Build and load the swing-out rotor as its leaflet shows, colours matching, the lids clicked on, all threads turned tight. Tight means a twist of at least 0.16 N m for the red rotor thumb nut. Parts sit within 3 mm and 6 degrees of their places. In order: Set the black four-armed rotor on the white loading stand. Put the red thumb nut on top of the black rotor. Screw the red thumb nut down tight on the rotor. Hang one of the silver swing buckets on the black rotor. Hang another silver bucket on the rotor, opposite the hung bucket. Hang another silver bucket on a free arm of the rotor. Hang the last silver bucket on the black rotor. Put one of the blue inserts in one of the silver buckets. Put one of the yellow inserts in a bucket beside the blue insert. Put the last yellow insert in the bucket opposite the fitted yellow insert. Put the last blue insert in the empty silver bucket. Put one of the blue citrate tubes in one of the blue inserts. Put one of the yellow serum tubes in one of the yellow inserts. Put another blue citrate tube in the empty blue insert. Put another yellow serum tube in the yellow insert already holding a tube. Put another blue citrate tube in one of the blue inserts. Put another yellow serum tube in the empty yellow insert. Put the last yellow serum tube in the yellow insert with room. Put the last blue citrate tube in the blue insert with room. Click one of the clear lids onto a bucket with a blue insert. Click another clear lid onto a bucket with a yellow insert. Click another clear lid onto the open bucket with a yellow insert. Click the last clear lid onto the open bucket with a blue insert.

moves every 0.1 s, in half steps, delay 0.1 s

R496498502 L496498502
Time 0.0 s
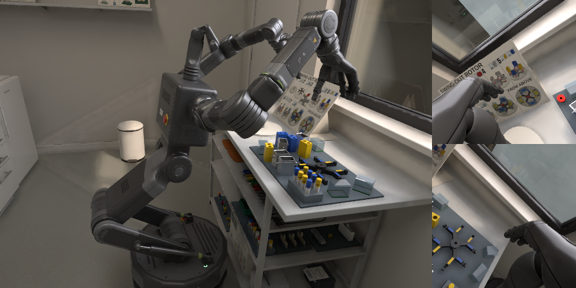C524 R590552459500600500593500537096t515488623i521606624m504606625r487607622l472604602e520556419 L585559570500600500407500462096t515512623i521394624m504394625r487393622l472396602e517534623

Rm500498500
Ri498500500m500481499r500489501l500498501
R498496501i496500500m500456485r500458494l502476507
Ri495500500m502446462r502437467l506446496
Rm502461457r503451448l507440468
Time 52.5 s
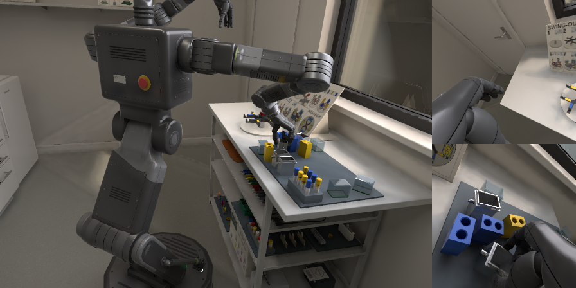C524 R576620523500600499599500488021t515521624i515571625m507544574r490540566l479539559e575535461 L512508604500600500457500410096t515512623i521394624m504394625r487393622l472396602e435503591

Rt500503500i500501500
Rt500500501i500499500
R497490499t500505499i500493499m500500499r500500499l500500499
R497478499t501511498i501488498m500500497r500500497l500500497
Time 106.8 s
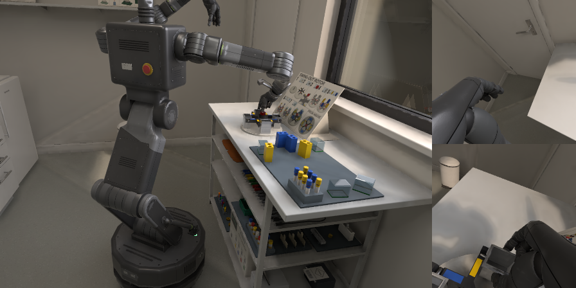C524 R565618623470596499494499600019t515523624i514569626m506545563r489543556l478542551e564542531 L498508665500600500460500408096t515512623i521394624m504394625r487393622l472396602e421503649

R497500499i500501500
Rt500499500i500501500
Rt500499500i500502500
R497498499t500497500i500502500
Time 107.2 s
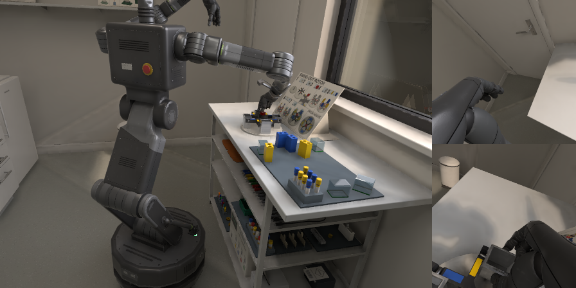C524 R565619623470596499494499600022t514521624i514571626m506545563r489543556l478542551e564542531 L498508665500600500460500408096t515512623i521394624m504394625r487393622l472396602e421504649

Rt500491500i500508500m500499504r500498504l500498503
R497496499t501492500i501508500m500499506l500499503
R497484499t501495500m500500506r500498507l501498505
R496466497m500500506r500500504l501500503
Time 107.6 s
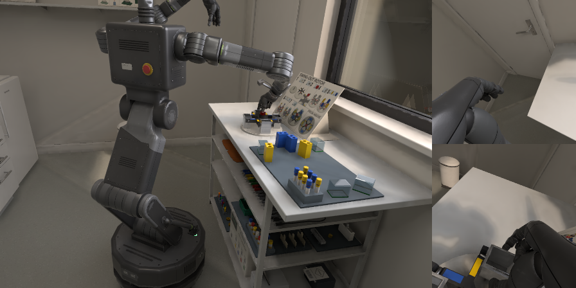C524 R565618623470596499494499600033t515513624i515579626m506544569r490541560l478540554e564541531 L498508665500600500460500408096t515512623i521394624m504394625r487393622l472396602e421504649

R497442499i500501500m500499505r500500504l500500503
R498426496t500505500i500497500m500499504r500499504l501499504
R501428488500494500500t500504500
R502448474499486498500t500508499i500493499m500500499r501500500l501499501
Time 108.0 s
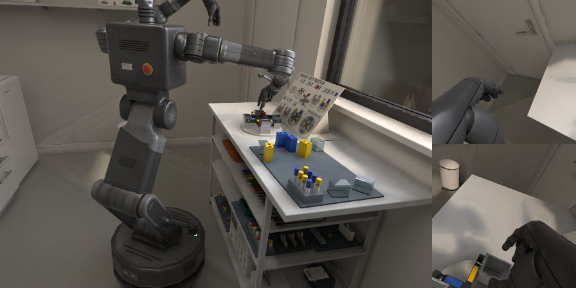C524 R565606622471596499493499600029t515516624i515577626m506543574r490540566l479539559e564537528 L497508665500600500460500408096t515512623i521394624m504394625r487393622l472396602e421503649

R509472453500472496500t500503500i500497500m500501500r501500500l500500501
R516488429501460493500t500504499i500495499l500500499
R521496404503446492500t500499500i500501500m500500501r500500501l500500501
R524496389504436491500
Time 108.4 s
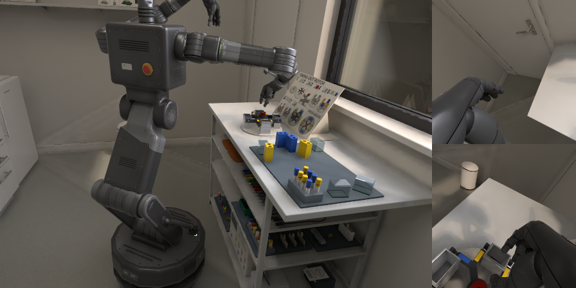C524 R569603609476597493467499595023t515521624i515573625m506544574r491540566l479539559e564535522 L498508665500600500460500408096t515512623i521394624m504394625r487393622l472396602e421504649

R526496379506430490500
R528498378506430490500
R528498374506430490500
R527498376507430492500
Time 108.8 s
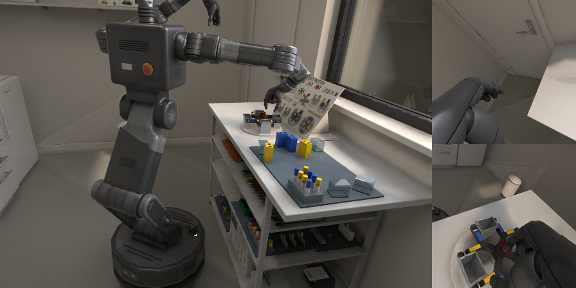C524 R575602585488599489427499569025t515519624i515575625m506543574r491540566l479539560e562533514 L498508664500600500460500408096t515512623i521394624m504394625r487393622l472396602e421504649

R528500375508430494500
R529504373508428494500
R529510373509428495500
R529516373509430495500
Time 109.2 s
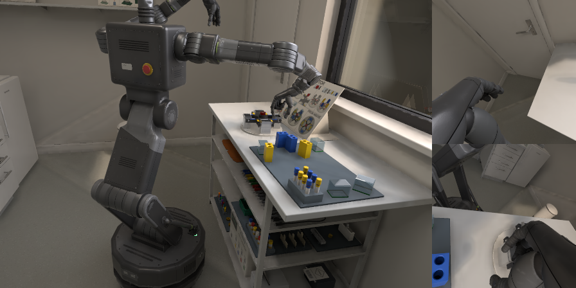C524 R582603560497600492404499527025t515519624i515575625m506543574r491540566l479539560e560530508 L498508665500600500460500408096t515512623i521394624m504394625r487393622l472396602e421504649

R529520380510434497500
R527522385509436500500
R521522409507448501500
R514520435504462500500
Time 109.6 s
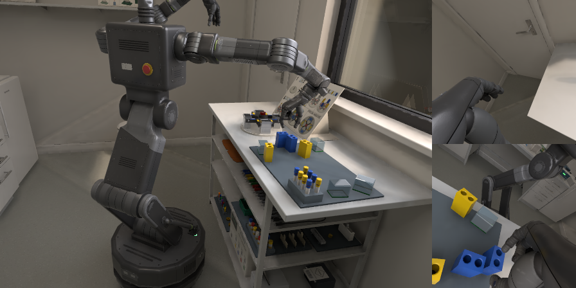C524 R587608538499600499401499485025t515519624i515575625m506543574r491540566l479539560e558527504 L497508664500600500460500408096t515512623i521394624m504394625r487393622l472396602e421504650

R508514462502478499500
R503506483502490499500
R500502496
hold
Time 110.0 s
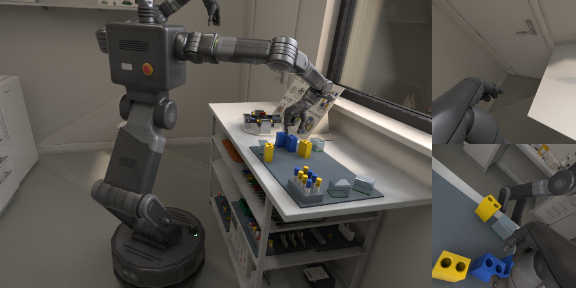C524 R589610533500600500403500475025t515519624i515575625m506543574r491540566l479539560e558527503 L497508664500600500460500408096t515512623i521394624m504394625r487393622l472396602e421504650

hold
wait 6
R498500501
R498504501
R498510501
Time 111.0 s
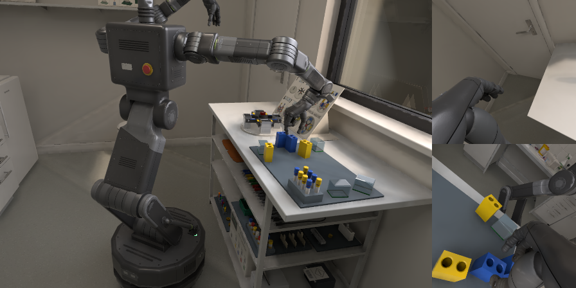C524 R589611533500600500403500475025t515519624i515575625m506543574r491540566l479539560e558527503 L497508664500600500460500408096t515512623i521394624m504394625r487393622l472396602e421504650

R497516499t500502500i500498500
R497518499t500504500i500496500
R497518499500498500500i500496500
R496512502t500503500i500496500
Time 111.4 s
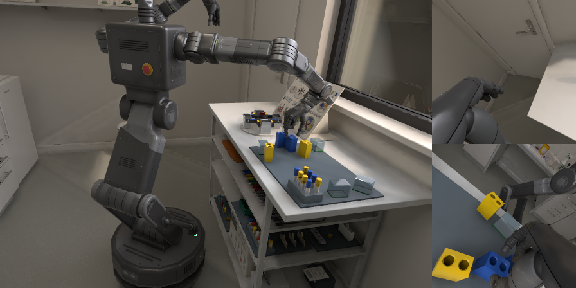C524 R589614533500600500403500475021t515522624i515572625m506543574r491540566l479539560e559529505 L498508664500600500460500408096t515512623i521394624m504394625r487393622l472396602e421504650

R496506502t500503500i500496500
Rt500503500i500496500
R497498499t500503500i500496500
Rt500503500i500496500
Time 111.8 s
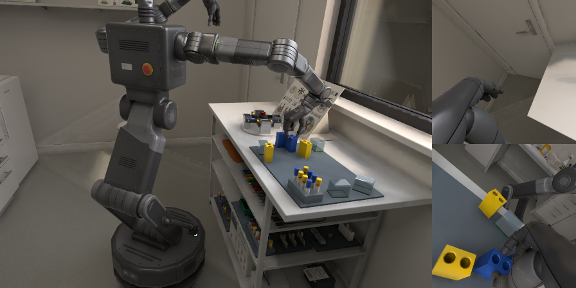C524 R589616533500600500403500474015t515525624i515567625m507543574r491540566l479539560e559529505 L497508664500600500460500408096t515512623i521394624m504394625r487393622l472396602e421504650

Rt500499500i499500500
Rt500503499i500496499r499500499l500500499
R497490499t500508498i501492498m500500497r500500497l500500497
R497478499t501511497i502490497r500500497l501500497
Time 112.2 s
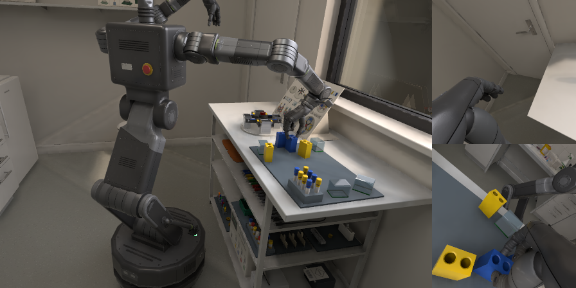C524 R589616533500600500403500474014t515526624i515566625m507543573r490540565l479539559e559529505 L498508664500600500460500408096t515512623i521394624m504394625r487393622l472396602e421504650

R498452501t501510498m500500497r500500497
R498424501t501511498i501490498m500500497r500500497l501501497e489488474
R496408502m500500497r500500497e487486471
R497410504m500500497r500500497l500500498e488490477
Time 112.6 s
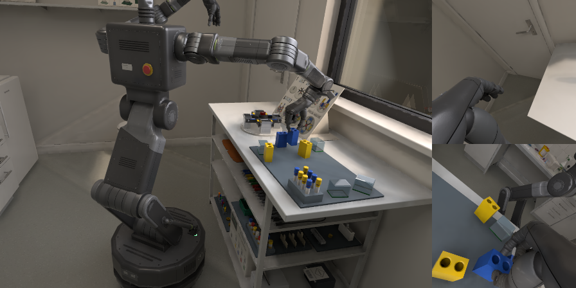C524 R589601533500600500403500474013t515527624i515566625m507544569r490540561l479540555e557526500 L497508664500600500460500408096t515512623i521394624m504394625r487393622l472396602e421504649

R497426520500502500500m500500497r500500497l500500498e496496493
R497456542498504501500
R495480574498506501500i502489497m500500497r500501498l500501498
R494492606500508500500
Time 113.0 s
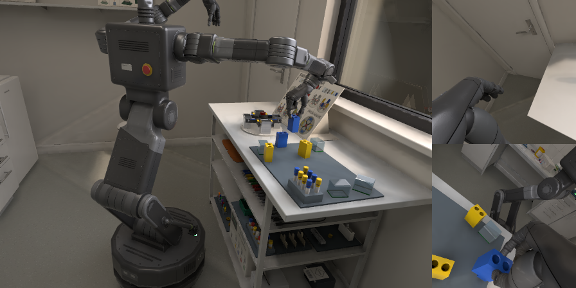C524 R589593541500600500403500476013t515527624i515566626m507544566r491540558l479540553e557527502 L497508664500600500460500408096t515512623i521394624m504394625r487393622l472396602e421504649

R493498632500508500500
R492500643500510500500m500501498r499501499l500501499
R491502649500510500500
R490504651502512499500e520530613
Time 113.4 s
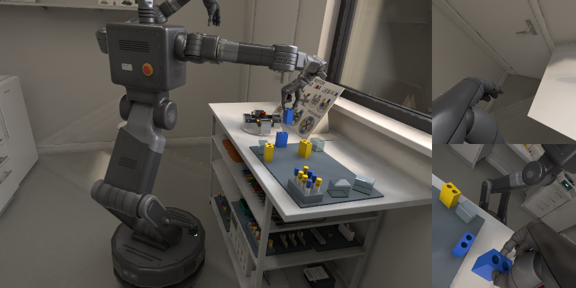C524 R588593568499600500402499483013t515527624i516566625m507544563r490542557l478541552e563534520 L498508665500600500460500408096t515512623i521394624m504394625r487393622l472396602e421504649

R491506646502510499500r500501499e511522618
R492506634502510499500
R493508618502508499500
R494506589501508497500
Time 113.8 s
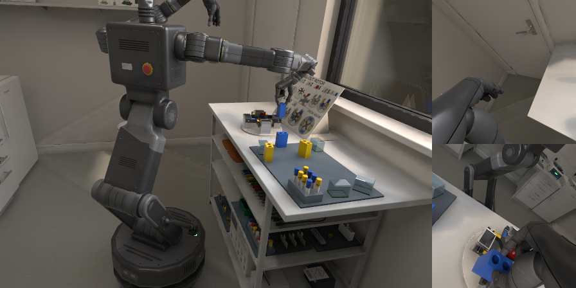C524 R586596598499600500400499490013t515527624i516566625m507545563r490542556l478542551e565538543 L498508665500600500460500408096t515512623i521394624m504394625r487393622l472396602e421504650

R494504559
R497500529
R497498508
R497498499
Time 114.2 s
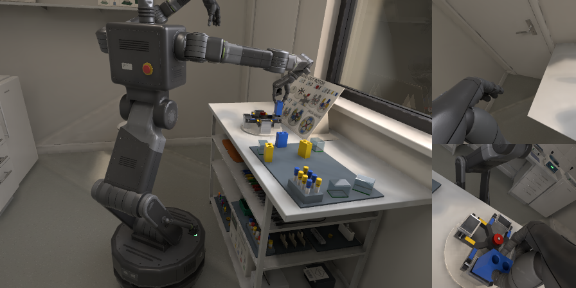C524 R586596604500600500400500492013t515527624i516566625m507545563r490542556l478542551e563539552 L498508665500600500460500408096t515512623i521394624m504394625r487393622l472396602e421503649

hold
hold
hold
hold
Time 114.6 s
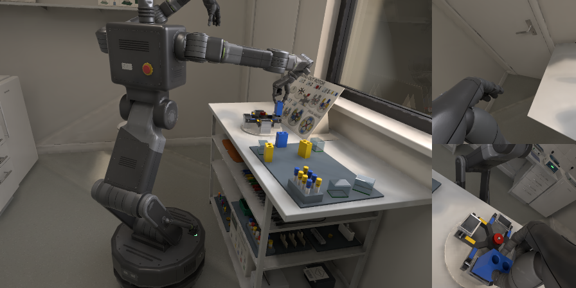C524 R586597604500600500400500491013t515527624i516566625m507545563r490542556l478542551e563539552 L498508665500600500460500408096t515512623i521394624m504394625r487393622l472396602e421503649

hold
R496496497
hold
hold
hold
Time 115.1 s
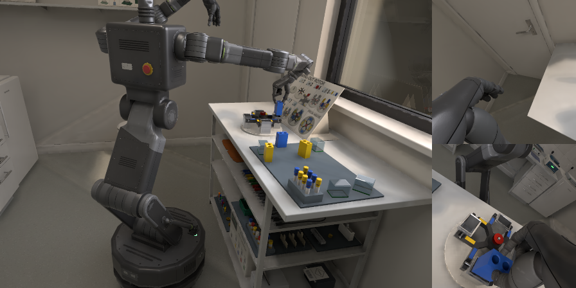C524 R586597604500600500400500491013t515527624i516566625m507545563r490542556l478542551e563539552 L498508665500600500460500408096t515512623i521394624m504394625r487393622l472396602e421503649

R495502498501502502500
R496508500500504504500
R497518499
R497528499501502502500
R496542497
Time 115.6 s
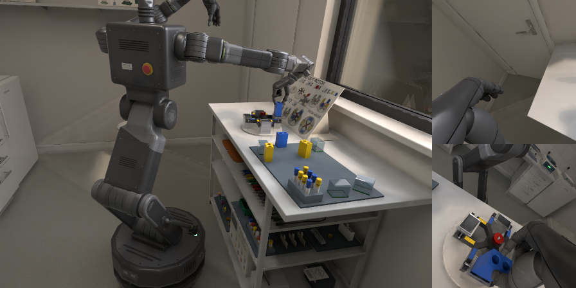C524 R586599604498600500400498493013t515527624i516566625m507545563r490542556l478542551e563541553 L498508665500600500460500408096t515512623i521394624m504394625r487393622l472396602e421503649

R496548500
R496544500
R497536499
R496524497
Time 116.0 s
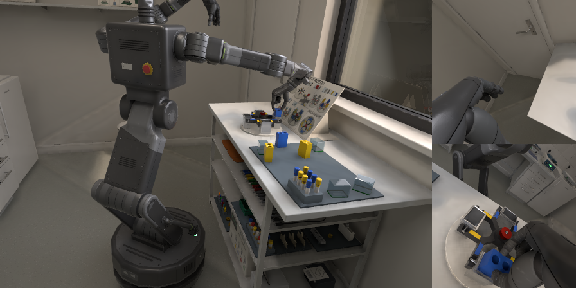C524 R586609605497600501400497494013t515527624i516566625m507545563r490542556l478542551e562545555 L498508665500600500460500408096t515512623i521394624m504394625r487393622l472396602e421503649

R496514497
hold
hold
R496496497
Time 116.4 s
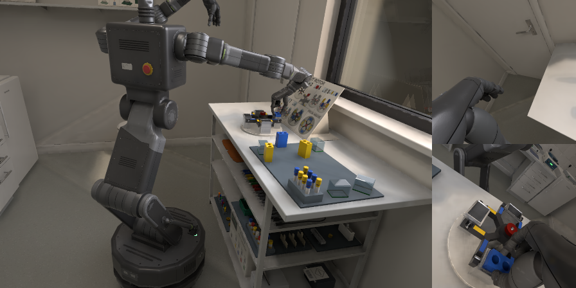C524 R586612604497600501400498494013t515527624i516566625m507545563r490542556l478542551e561546556 L498508665500600500460500408096t515512623i521394624m504394625r487393622l472396602e421503649

R497496495
hold
hold
hold
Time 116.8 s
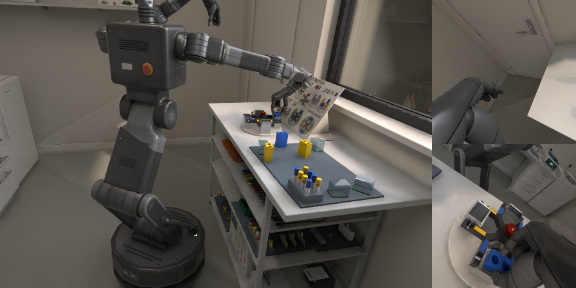C524 R586612604498600501400498494013t515527624i516566625m507545563r490542556l478542551e561546555 L498508665500600500460500408096t515512623i521394624m504394625r487393622l472396602e421503649

R497498499t501505499i500495499
R497500499t500501500i500499500
R496502497t500499500i500501500
Rt500498500i501501500
R496486497t500498500i500502500
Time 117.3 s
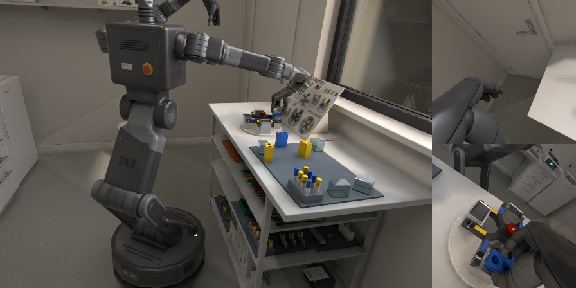C524 R586613604498600501400498494016t515525624i515567626m507545563r490542556l478542551e561546555 L498508665500600500460500408096t515512623i521394624m504394625r487393622l472396602e421503649

R496472497t500497500i500503500
R495464496t500494500i500507500m500499504r500500503l500499501
R493468490t500495500i500506500m500498507r500499504l500498505
R487480471t500497500m500498507r500497504l500499504
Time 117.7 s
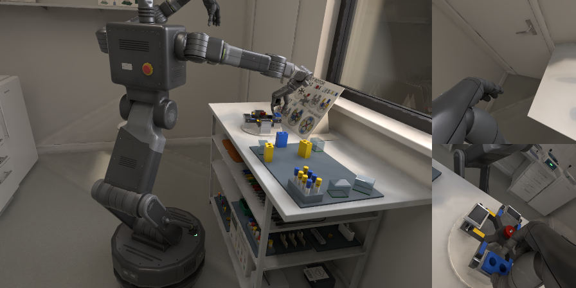C524 R586608603498600501400498494023t515521624i516573626m507544565r490542558l478541552e562544552 L498508665500600500460500408096t515512623i521394624m504394625r487393622l472396602e421503649

R482490446500502500500i499501500m499500506r500499505
R475496412m499501504r500500504l501500502
R467496387499502498500m500501503r500501503
R461496367499504498500r500500502l500500502
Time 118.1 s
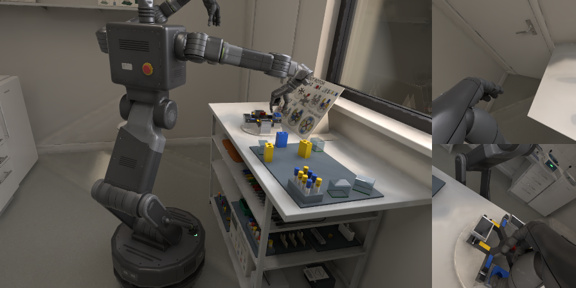C524 R582607591498600501400498495025t515519624i515575626m506543573r490541564l478540556e564540533 L498508665500600500460500408096t515512623i521394624m504394625r487393622l472396602e421503649

R458498360r500500502l500500502
R458498360501504502500
R457498358
R459498357500504500500e458436396
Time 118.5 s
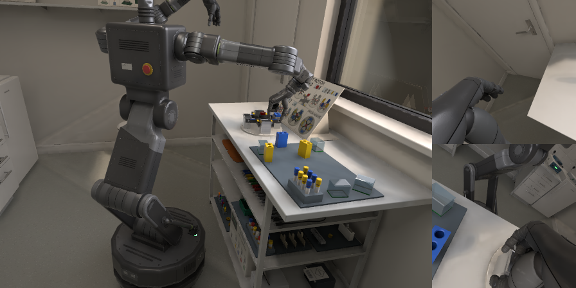C524 R574607560499600501400499497025t515519624i515575626m506543574r490541566l478540559e559529507 L497508664500600500460500408096t515512623i521394624m504394625r487393622l472396602e421504650

R459500357l501499501
R458502360500504500500
R459504357
R460506365498504501500e449452443
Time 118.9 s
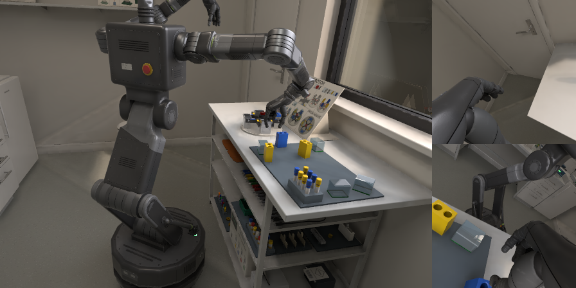C524 R565608531500600501400500500025t515519624i515575626m506543574r490541566l479539560e549516489 L497508664500600500460500408096t515512623i521394624m504394625r487393622l472396602e421504649

R464508377e450462451
R471508403
R479506428
R488506459499502498500
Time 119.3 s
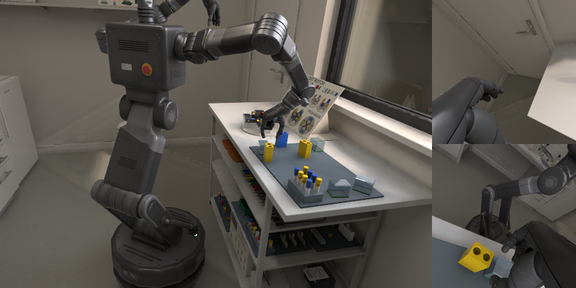C524 R560609512500600501400500501025t515519624i515575626m506543574r490541566l479539560e540509481 L497508664500600500460500408096t515512623i521394624m504394625r487393622l472396602e421504649

R493502481
hold
R498498501
hold
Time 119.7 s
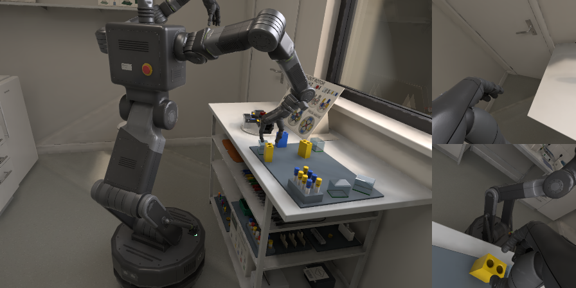C524 R559610508500600500400500502025t515519624i515575626m506543574r490541566l479539560e539508481 L497508664500600500460500408096t515512623i521394624m504394625r487393622l472396602e421504649

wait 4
R500498504
hold
hold
hold
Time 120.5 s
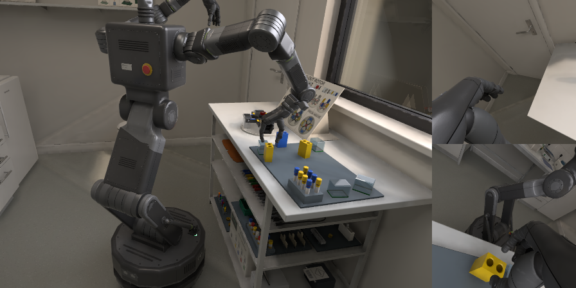C524 R559610508500600500400500502025t515519624i515575626m506543574r490541566l479539560e540508481 L497508664500600500460500408096t515512623i521394624m504394625r487393622l472396602e421504649

R498500501
R498504501
R499512503498498501500
R499516503t500503500i500496499
R499518503t500505500i500493499
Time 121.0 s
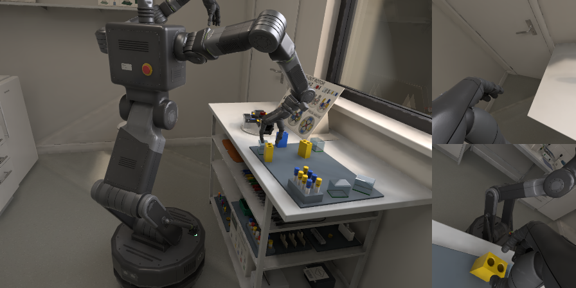C524 R559613508500600499400500501024t515519624i515574626m506543574r490541566l479539560e541510482 L497508664500600500460500408096t515512623i521394624m504394625r487393622l472396602e421504649

R498518501i500494500
R498514501t500504500i500496500
R498508501t500504500i500496500
Rt500504500i500495500
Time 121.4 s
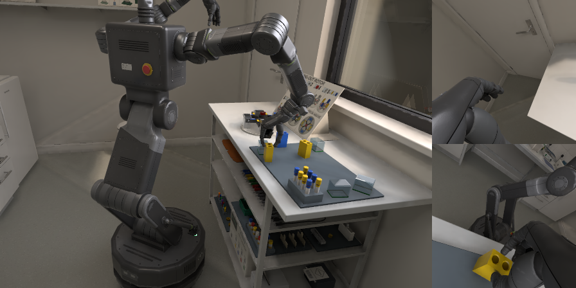C524 R559616508500600499400500501017t515524624i515568625m507543574r490541566l479539560e543511483 L497508664500600500460500408096t515512623i521394624m504394625r487393622l472396602e421504649

Rt500504500
Rt500502499i500498499
Rt500506498i501494498m500500499r500500498l500500498
Rt501511497i502490497m500500497r500500497l500500497
R498490501r500500497l501500497
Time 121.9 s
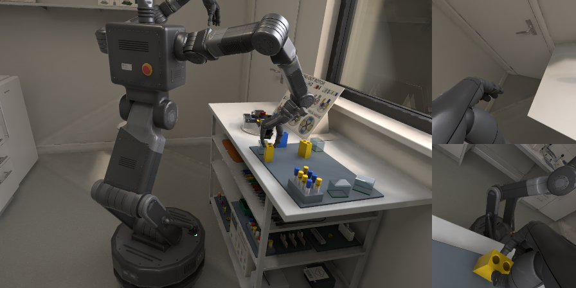C524 R559616508500600499400500501014t515526624i515566625m507543573r490541565l479539558e543511483 L497508664500600500460500408096t515512623i521394624m504394625r487393622l472396602e421504649

R498478501i502490498m500500497r500500497l501501497
R496454502i501490497m500500497r500500497e480486483
R498424505500502500500m500500497r500500497l500500498e468474476
R500406518502510499500m500500497r500500497l500500498e467470479
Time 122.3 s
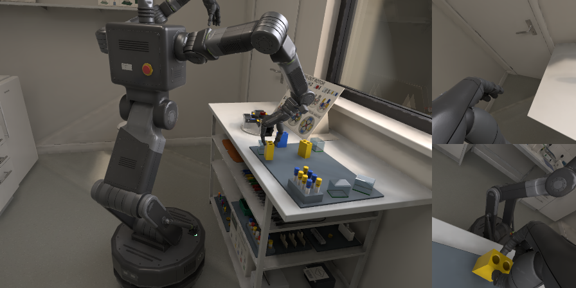C524 R559610508500600500400500501013t515527624i516565625m507544569r490541561l479540555e539508480 L498508664500600500460500408096t515512623i521394624m504394625r487393622l472396602e421504649

R501408538500522500500e472474485
R504430565500536500500m500500497r500501497l500501498
R509456592500552500500
R513478613500564500500m500500497
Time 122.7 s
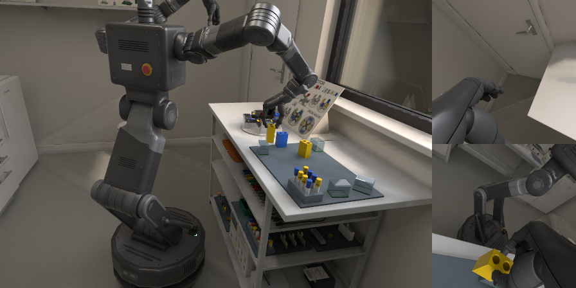C524 R560594517500600500402500519013t515526624i515565625m507544565r490541558l479540552e535504479 L497508664500600500460500408096t515512623i521394624m504394625r487393622l472396602e421504649

R513492626500572500500m500501498r499501499l500501499
R514498632500574500500e526520516
R512500633500574500500
R512502633502576499500
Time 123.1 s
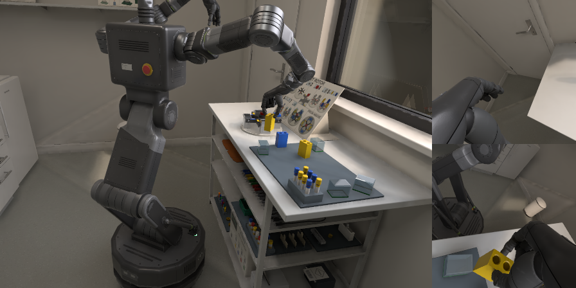C524 R564593545499600499426501567014t515526624i515565625m507545563r490542556l478541551e540507482 L498508664500600500460500408096t515512623i521394624m504394625r487393622l472396602e421503649

R511506631502576499500
R513508626502574499500
R513510622501570497500e536508544
R510510607501562497500
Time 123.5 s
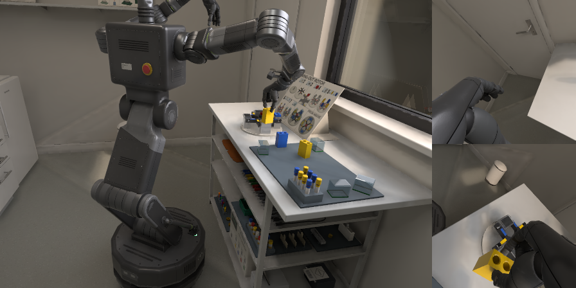C524 R566594568499600499463501593014t515526624i515565625m507545563r490542556l478541551e547508490 L497508664500600500460500408096t515512623i521394624m504394625r487393622l472396602e421504649

R507508584501548497500
R504504556502532499500
R499502530502516499500
R497500513
